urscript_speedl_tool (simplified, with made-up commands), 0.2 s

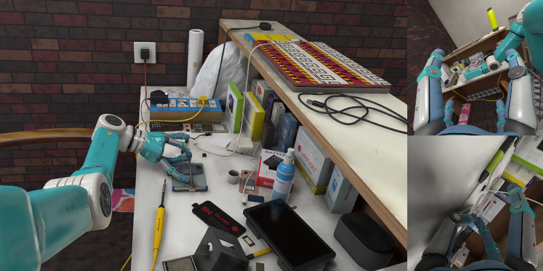R -12 497 725, 91 39 15, 42 -89 -19, 0, tips 0 -4 120, 76 0 122, 0 6 122, -81 0 119. L -567 201 389, 97 7 22, 23 -31 -92, 126, tips 0 73 123, 73 0 123, 0 -73 123, -73 0 123. Camera 528, 3 51 86, 100 -7 0

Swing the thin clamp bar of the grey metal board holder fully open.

right: speedl(in_tool([0.010, 0.013, -0.009, -0.12, 0.09, 0.25]), a=5)
right: rq_move(255)
right: set_thumb([0.000, 0.000, 0.000])
right: set_index([0.000, 0.000, 0.000])
right: set_middle([0.000, 0.000, 0.000])
right: set_ring([0.000, 0.000, 0.000])
left: speedl(in_tool([-0.008, 0.014, -0.014, 0.00, 0.01, 0.01]), a=5)
left: rq_move(0)
left: set_thumb([0.000, 0.000, 0.000])
left: set_index([0.000, 0.000, 0.000])
left: set_middle([0.000, 0.000, 0.000])
left: set_ring([0.000, 0.000, 0.000])
